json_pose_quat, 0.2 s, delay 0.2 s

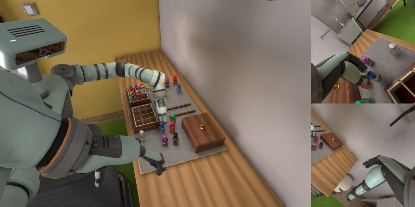R 336 -408 419, 0 0 -100, 100 0 0, 81, tips 13 -10 103, 18 89 104, 3 90 105. L 501 -10 104, 0 0 -100, 1 100 0, 18, tips 13 -24 104, 18 -54 105, 3 -55 105. Base. Camera 361 -557 685, 16 75 -64, 96 -27 -7
{"right": {"position": [0.336, -0.408, 0.419], "rotation": [0.001, -0.707, -0.707, 0.000], "gripper": 0.081, "thumb": [0.013, -0.010, 0.103], "index": [0.018, 0.089, 0.104], "middle": [0.003, 0.090, 0.105]}, "left": {"position": [0.501, -0.010, 0.104], "rotation": [0.001, -0.006, -1.000, 0.000], "gripper": 0.018, "thumb": [0.013, -0.024, 0.104], "index": [0.018, -0.054, 0.105], "middle": [0.003, -0.055, 0.105]}, "base": [0.000, 0.000, 0.000]}

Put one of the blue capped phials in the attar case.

{"left": {"position": [0.502, -0.009, 0.088], "gripper": 0.029, "thumb": [0.013, -0.019, 0.104], "index": [0.018, -0.060, 0.105], "middle": [0.003, -0.060, 0.105]}}
